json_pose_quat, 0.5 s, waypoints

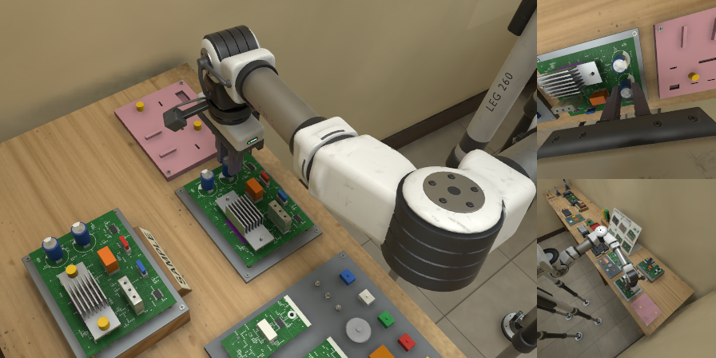R 562 -354 58, 0 0 -100, -4 -100 0, 20. Base. Camera 902 83 758, -42 -42 -80, -77 64 7
{"arm": {"position": [0.562, -0.354, 0.058], "rotation": [0.002, 1.000, -0.022, 0.001], "gripper": 0.020}, "base": [0.000, 0.000, 0.000]}

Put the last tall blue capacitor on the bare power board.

{"arm": {"position": [0.561, -0.356, 0.043], "rotation": [-0.003, 1.000, -0.022, -0.004], "gripper": 0.009}}
